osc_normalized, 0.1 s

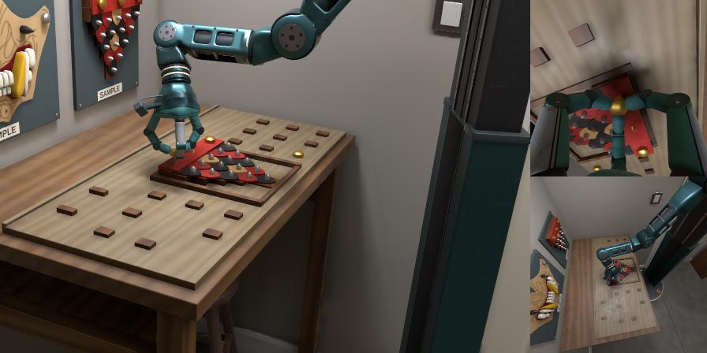R 502 -38 67, 0 0 -100, 28 -96 0, 21, tips 0 -19 136, 16 9 136, -16 9 135. Base. Camera 336 1295 601, -2 -92 -39, -100 -1 7

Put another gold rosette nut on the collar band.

[-0.001, -0.002, -0.026, 0.000, 0.000, 0.000, 0.92, 0.000, 0.000, 0.000, 0.000, -0.006, 0.000, 0.000, 0.000, 0.000, 0.000, 0.000, 0.000]
